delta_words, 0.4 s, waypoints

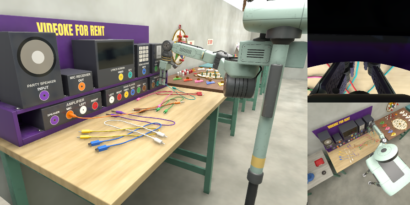R 65 301 1409, -13 99 8, 50 0 86, 13. Base. Camera 369, 0 31 95, 100 -1 0

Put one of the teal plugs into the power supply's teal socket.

R left 12 away 7 tipaway 1 tipleft 2 close 13 B500500500
